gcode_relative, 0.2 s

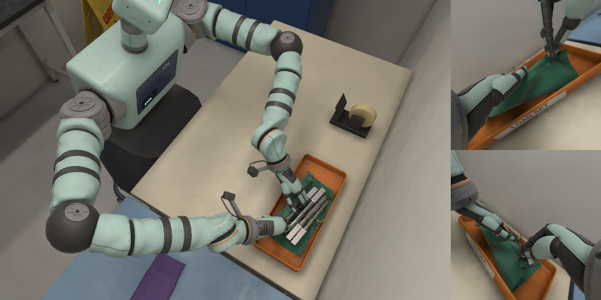R 618 -149 77, 6 51 -86, 89 36 28, 0, tips 9 41 104, 17 37 103, 1 43 108. L 603 -66 23, 0 -24 -97, -100 -2 1, 0, tips 54 -80 67, 19 -68 88, 4 -71 93. Base. Camera 654 -457 883, -28 44 -85, 85 52 -1

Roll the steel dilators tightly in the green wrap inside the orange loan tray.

T1 G91 G1 X5.9 Y0.5 Z-0.2 A0.2 B0.8 C0.0 S0.0
T2 G91 G1 X-1.1 Y1.2 Z0.2
